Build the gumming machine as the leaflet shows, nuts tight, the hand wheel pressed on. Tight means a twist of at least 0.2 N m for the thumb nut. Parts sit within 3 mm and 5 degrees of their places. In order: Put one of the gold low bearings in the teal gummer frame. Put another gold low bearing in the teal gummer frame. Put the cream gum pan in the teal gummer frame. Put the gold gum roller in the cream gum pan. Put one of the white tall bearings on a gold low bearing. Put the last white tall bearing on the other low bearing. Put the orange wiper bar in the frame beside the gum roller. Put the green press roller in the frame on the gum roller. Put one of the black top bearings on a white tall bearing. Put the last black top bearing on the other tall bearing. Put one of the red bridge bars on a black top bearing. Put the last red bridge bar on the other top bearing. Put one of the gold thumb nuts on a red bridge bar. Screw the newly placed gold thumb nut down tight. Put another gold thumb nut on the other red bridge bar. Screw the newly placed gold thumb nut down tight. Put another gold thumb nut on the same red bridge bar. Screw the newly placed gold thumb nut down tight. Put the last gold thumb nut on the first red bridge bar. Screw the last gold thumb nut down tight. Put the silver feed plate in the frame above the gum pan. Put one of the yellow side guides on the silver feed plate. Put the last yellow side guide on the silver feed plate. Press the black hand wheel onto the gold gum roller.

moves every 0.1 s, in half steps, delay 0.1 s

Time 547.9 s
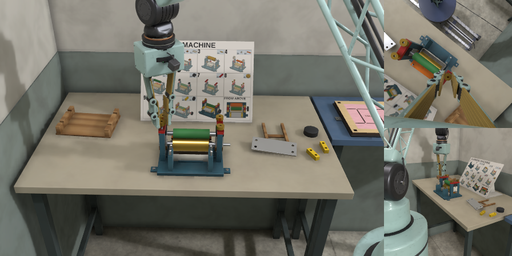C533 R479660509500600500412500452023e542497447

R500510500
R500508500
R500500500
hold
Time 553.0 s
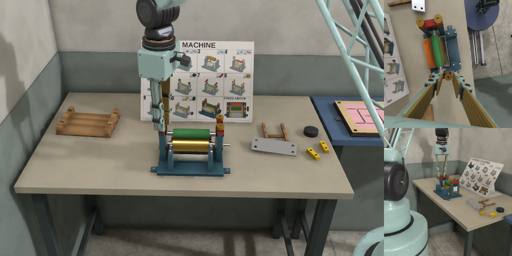C533 R479661509500600500476500403032e541497448

R500500500500422500500
R500500500500422500500
R500500500500422500500
R500500500500422500500
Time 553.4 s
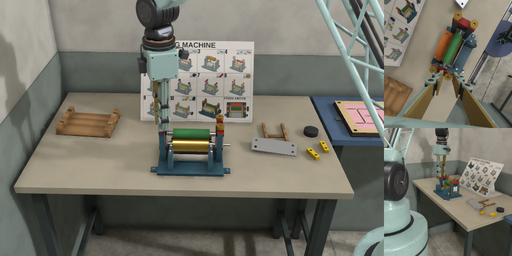C533 R479661509500600500536500407032e541497448

R500500500500424500500
R500500500500424500500
R500500500500422500500
R500500500500422500500
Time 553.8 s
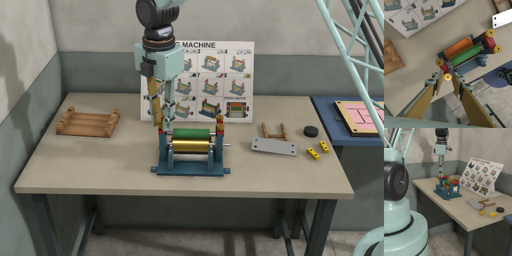C533 R479661509500600500583500444032e541497448

R500500500500424500500
R500500500500424500500
R500500500500420500500
R500500500500420500500
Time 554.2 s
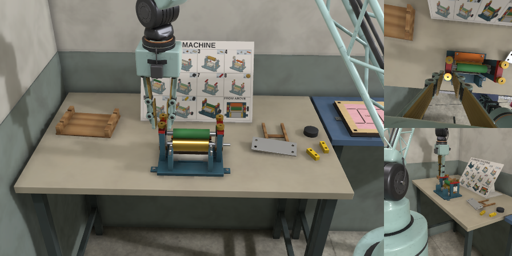C533 R479661509500600500600500501032e541497448

R500500500500420500500
R500500500500420500500
R500500500500420500500
R500500500500420500500
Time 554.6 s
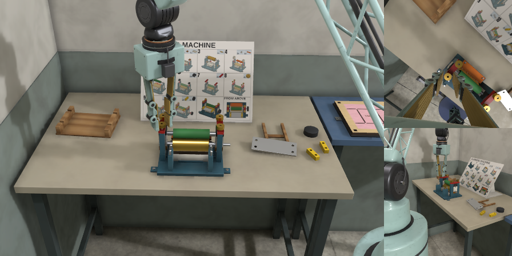C533 R479661509500600500581500559032e541497448

R500500500500420500500
R500500500500420500500
R500500500500420500500
R500500500500420500500
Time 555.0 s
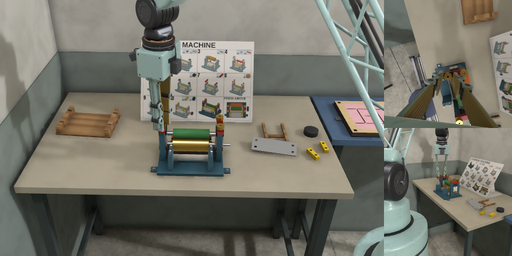C533 R479661509500600500531500595032e541497448

R500500500500420500500
R500500500500420500500
R500500500500420500500
R500500500500420500500
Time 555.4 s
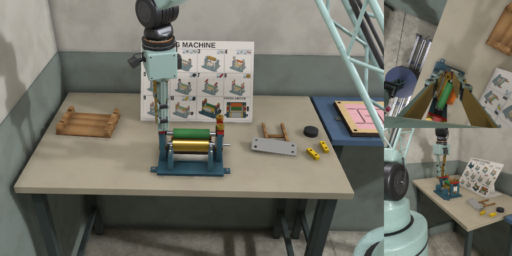C533 R479661509500600500469500595032e541498448

R500500500500420500500
R500500500500420500500
R500500500500422500500
R500500500500422500500
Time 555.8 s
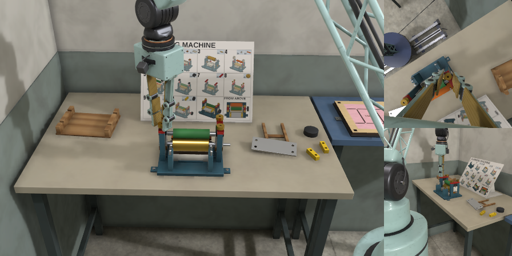C533 R479661509500600500419500559032e541498448

R500500500500422500500
R500500500500422500500
R500500500500424500500
R500500500500424500500
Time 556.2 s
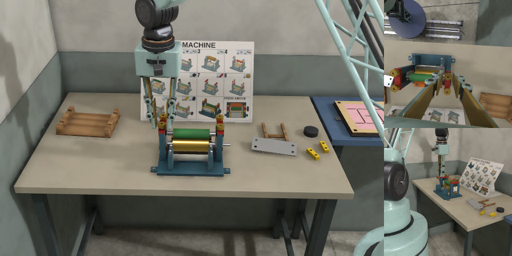C533 R479661509500600500400500502032e541498448

R500500500500422500500
R500500500500422500500
R500500500500444500500
R500500500500476502500
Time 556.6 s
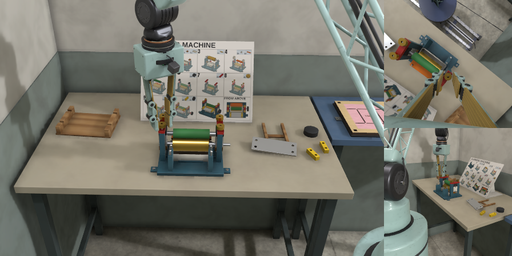C533 R479661509500600500415500447032e541498448

hold
hold
R500500500500508500481
R500500500500534500500
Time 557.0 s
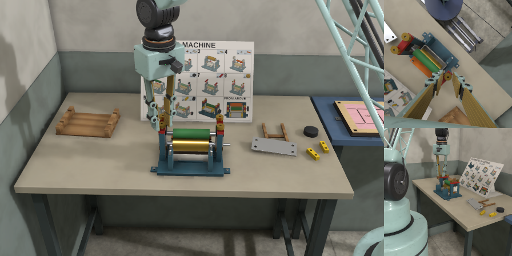C533 R479661509500600500418500443032e541497448

R500500500500564500500
R500500500500576500500
R500500500500578500500
R500500500500578500500
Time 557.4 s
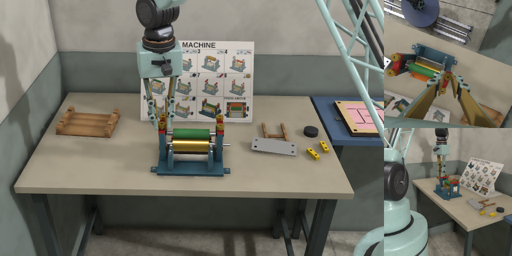C533 R479661509500600500401500487023e541497448

R500500500500578500500
R500500500500578500500
R502500500500578500500
R502500500500576500500
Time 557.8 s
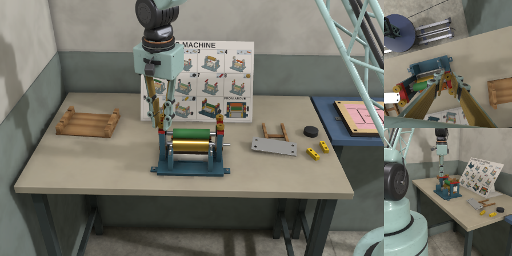C533 R479661509500600500412500547023e541497448

R502500500500576500500
R502500500500578500500
R502500500500580500500
R502500500500580500500
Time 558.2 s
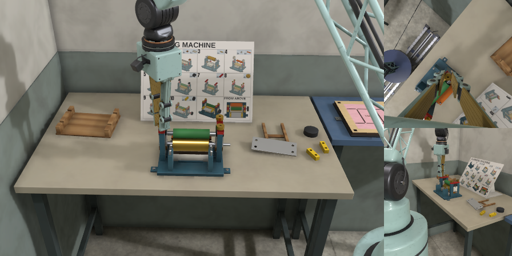C533 R479661509500600500454500589023e541497448

R502500500500580500500
R502500500500580500500
R502500500500580500500
R502500500500580500500
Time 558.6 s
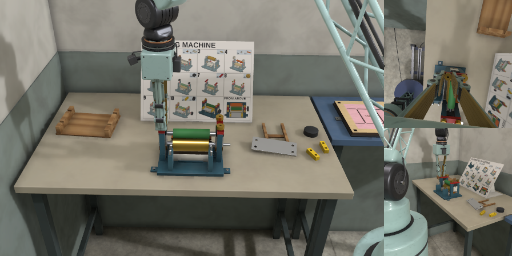C533 R479661509500600500514500599023e541497448

R502500500500580500500
R502500500500580500500
R502500500500580500500
R502500500500580500500
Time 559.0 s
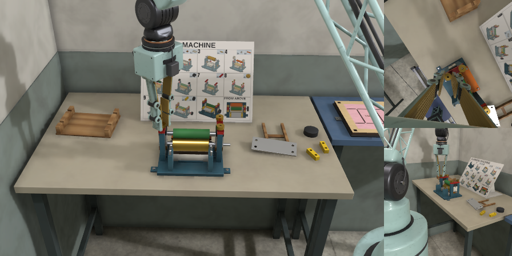C533 R479661509500600500569500572023e541498448

R502500500500580500500
R502500500500580500500
R502500500500578500500
R502500500500578500500
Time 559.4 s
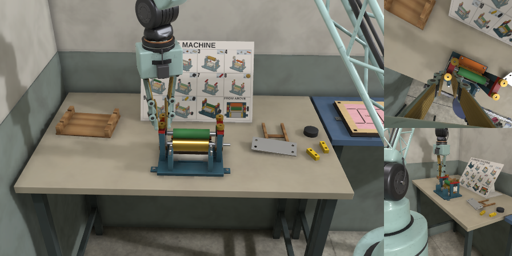C533 R479662509500600500598500518023e541498448

R500500500500578500500
R500500500500578500500
R500500500500576500500
R502500500500576500500
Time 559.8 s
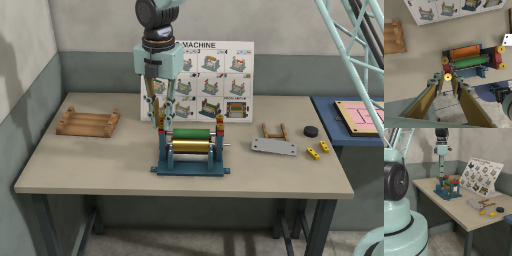C533 R479662509500600500591500459023e541498448

R500500500500578500500
R500500500500578500500
R500500500500578500500
R500500500500578500500
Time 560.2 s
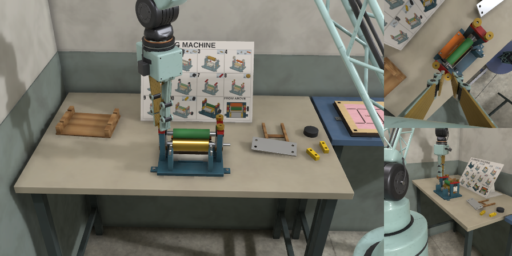C533 R479662509500600500552500414023e541498448

R500500500500578500500
R500500500500576500500
R500500500500576500500
R500500500500578500500
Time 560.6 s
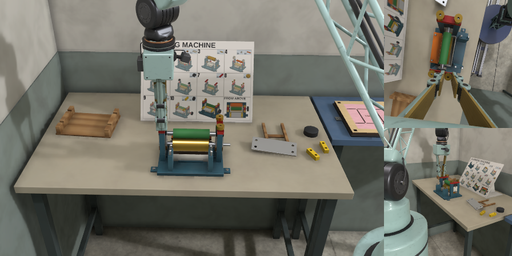C533 R479662509500600500494500400023e541498448

R500500500500578500500
R500500500500558500510
R500500500500498500509
R500500500500444500500
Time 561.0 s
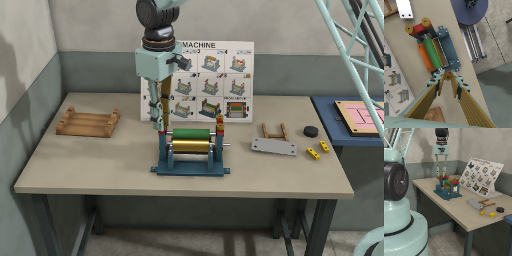C533 R479662509500600500450500413028e541498448

R500500500500422500500
R500500500500420500500
R500500500500422500500
R500500500500422500500
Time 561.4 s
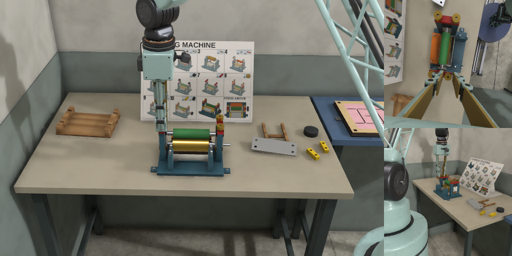C533 R479662509500600500506500400033e541498448

R500500500500422500500
R500500500500422500500
R500500500500424500500
R500500500500424500500
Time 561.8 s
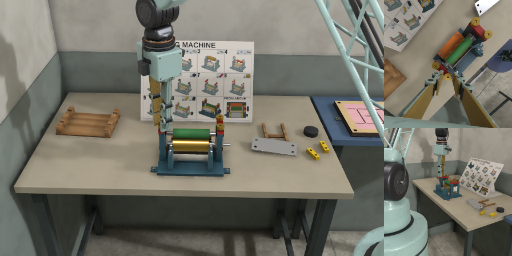C533 R479662509500600500562500421033e541498448

R500500500500422500500
R500500500500422500500
R500500500500424500500
R500500500500422500500
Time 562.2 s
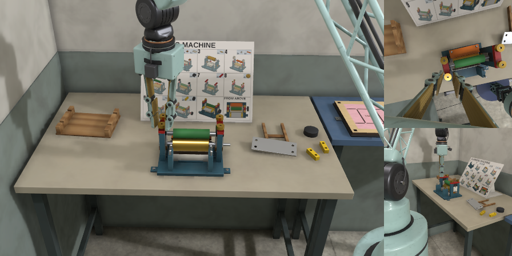C533 R479662509500600500595500470033e541498448

R500500500500422500500
R500500500500420500500
R500500500500420500500
R500500500500420500500
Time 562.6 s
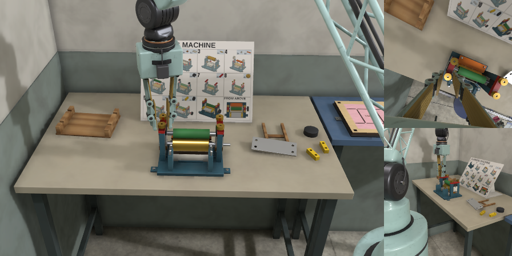C533 R479662509500600500595500531033e541498448

R500500500500420500500
R500500500500420500500
R500500500500420500500
R500500500500420500500
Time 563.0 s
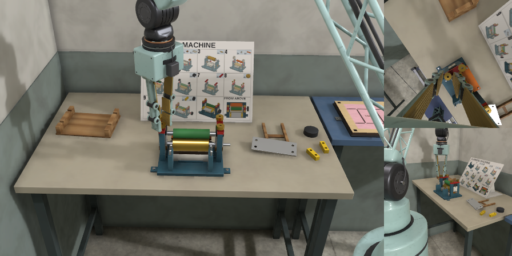C533 R479662509500600500559500581033e541498448

R500500500500420500500
R500500500500420500500
R500500500500420500500
R500500500500420500500
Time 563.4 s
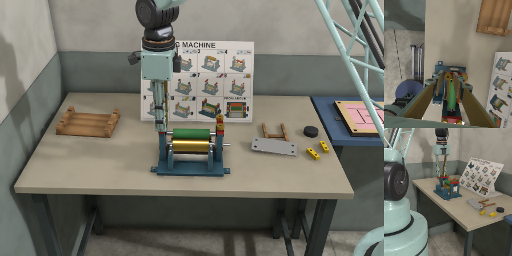C533 R479662509500600500501500600033e541498448

R500500500500420500500
R500500500500420500500
R500500500500420500500
R500500500500420500500
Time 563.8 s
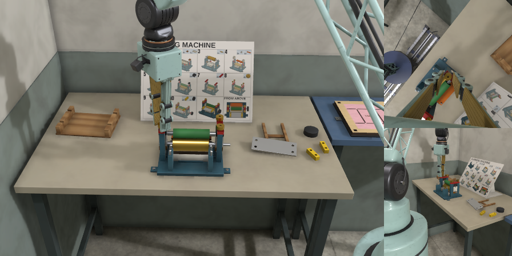C533 R479662509500600500442500581033e541498448

R500500500500422500500
R500500500500422500500
R500500500500422500500
R500500500500422500500
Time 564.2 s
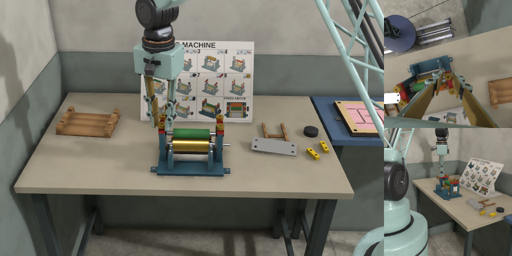C533 R479662509500600500406500533033e541498448

R500500500500422500500
R500500500500424500500
R500500500500424500500
R500500500500424500500
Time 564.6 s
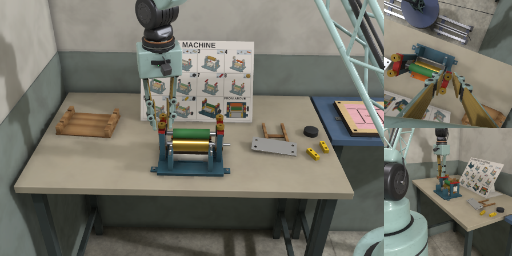C533 R479662509500600500403500474033e541498448

R500500500500444500500
R500500500500476500500
hold
hold
